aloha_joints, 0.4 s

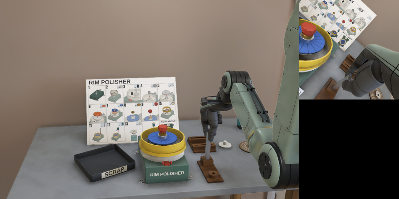R joints 26 -1 113 5 -75 -8, 526 -179 131, 0 0 -100, 95 -31 0, 0, tips 19 41 148, 22 67 150, 8 52 80, -14 49 71. Torso joints 765. Base. Camera -258 573 643, 79 -51 -34, -54 -84 1
[0.455, -0.021, 1.965, 0.083, -1.306, -0.133, 0.00, 0.019, 0.041, 0.148, 0.022, 0.067, 0.150, 0.008, 0.052, 0.080, -0.014, 0.049, 0.071, 0.765, 0.000, 0.000, 0.000]

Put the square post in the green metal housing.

[0.447, 0.018, 2.044, 0.076, -1.425, -0.116, 0.00, 0.021, 0.057, 0.143, 0.025, 0.051, 0.144, 0.008, 0.054, 0.076, -0.014, 0.050, 0.069, 0.765, 0.000, 0.000, 0.000]
